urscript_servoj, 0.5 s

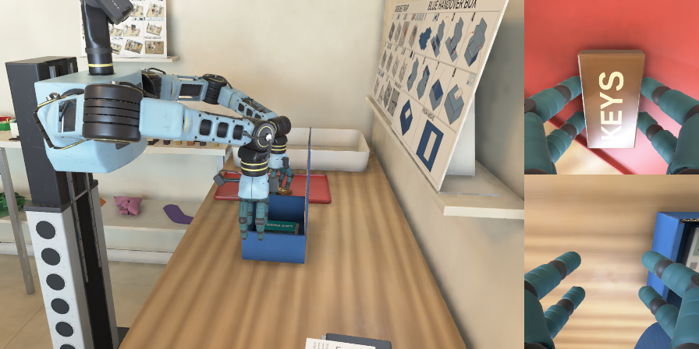R joints 111 45 -119 102 102 -73 -39, 481 -201 137, 0 0 -100, 0 100 0, 52, tips 19 -34 131, 19 34 131, -19 34 131, -19 -34 131. L joints 80 58 -99 92 84 -72 -95, 489 310 26, 0 0 -100, 65 76 0, 44, tips 18 30 130, 19 -31 131, -19 -30 131, -19 30 131. Torso joints 687. Base. Camera 598 -1072 592, -11 93 -35, 99 12 1
servoj([1.9410, 0.7913, -2.0836, 1.7836, 1.7754, -1.2780, -0.6721]) # right
rq_move(137) # right
set_thumb([0.019, -0.034, 0.131]) # right
set_index([0.019, 0.034, 0.131]) # right
set_middle([-0.019, 0.034, 0.131]) # right
set_ring([-0.019, -0.034, 0.131]) # right
servoj([1.3990, 1.0155, -1.7350, 1.6092, 1.4651, -1.2644, -1.6581]) # left
rq_move(154) # left
set_thumb([0.018, 0.030, 0.130]) # left
set_index([0.019, -0.031, 0.131]) # left
set_middle([-0.019, -0.030, 0.131]) # left
set_ring([-0.019, 0.030, 0.131]) # left
set_torso([0.687])
set_base([0.000, 0.000, 0.0000])

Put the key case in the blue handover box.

servoj([1.9397, 0.7908, -2.0837, 1.7813, 1.7756, -1.2774, -0.6740]) # right
rq_move(136) # right
set_index([0.019, 0.033, 0.131]) # right
set_middle([-0.019, 0.035, 0.131]) # right
servoj([1.5347, 0.9093, -1.6277, 1.7075, 1.5375, -1.4881, -1.4391]) # left
rq_move(187) # left
set_thumb([0.018, 0.018, 0.128]) # left
set_index([0.019, -0.011, 0.126]) # left
set_middle([-0.019, -0.011, 0.126]) # left
set_ring([-0.019, 0.011, 0.126]) # left
set_base([0.000, 0.000, -0.0001])
